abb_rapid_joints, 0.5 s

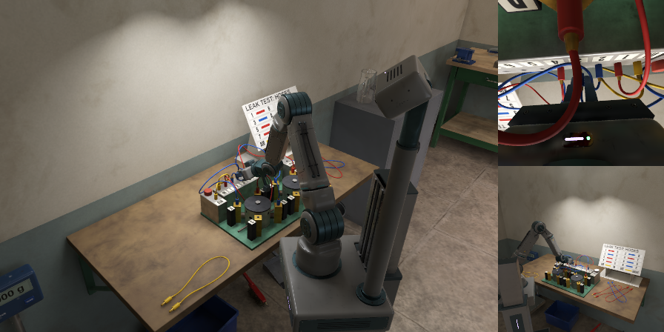R joints 72 33 -2 126 -36 -38 15, 299 -523 144, 56 -62 -55, 74 67 -1, 12. Torso joints 583. Base. Camera 358 975 1094, -6 -85 -52, -100 6 1
MoveAbsJ [72.0,33.0,-1.5,125.7,-35.8,-38.2,15.0], vmax, fine, tool0;
g_MoveTo 12.2;
Set_torso [582.6];
Set_base [0.0,0.0,0.0];

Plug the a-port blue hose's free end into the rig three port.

MoveAbsJ [72.5,30.7,-0.9,125.5,-37.6,-35.8,17.0], vmax, fine, tool0;
g_MoveTo 0.0;
